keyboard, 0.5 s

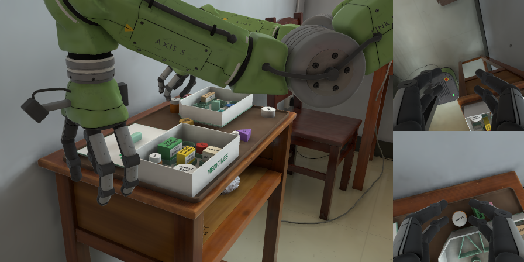R -68 336 1164, -37 87 33, 68 0 74, 39, tips 18 -28 146, 18 28 147, -18 27 146, -18 -28 146. L -133 275 495, 0 100 0, -65 0 76, 64, tips 18 40 147, 18 -40 147, -18 -40 146, -18 40 146. Base. Camera 405, 1 37 93, 100 -2 0

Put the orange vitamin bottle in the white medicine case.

R> a1 f12 x8 thumb 0 4 0 index 0 -5 0 middle 0 -4 0 ring 0 5 0
